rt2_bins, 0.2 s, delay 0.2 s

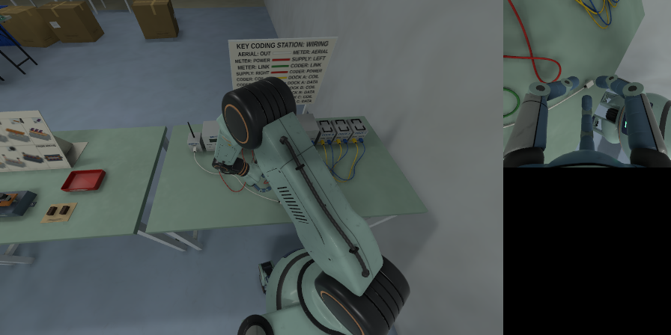R 376 43 101, -18 -73 -66, -93 -10 36, 30, tips 0 -23 146, 20 12 146, -20 11 146. Base. Head -11 56. Camera 39 196 767, 54 -11 -83, -19 -98 0

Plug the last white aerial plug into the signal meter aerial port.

0 116 113 113 128 127 113 201 128 128 128 128 128 128 128 128 128 128 128 128 128 128
